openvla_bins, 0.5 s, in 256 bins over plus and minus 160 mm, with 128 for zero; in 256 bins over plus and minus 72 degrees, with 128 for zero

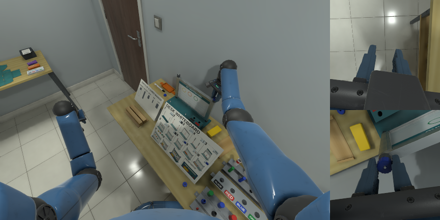R 316 -74 880, -1 62 78, -44 -70 55, 27. L -489 71 809, -24 33 91, 88 -33 35, 32. Base. Head 0 52. Camera 918, 0 -62 -78

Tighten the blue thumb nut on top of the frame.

128 128 128 128 194 212 48 128 128 128 128 128 128 88 128 128 128 128 128
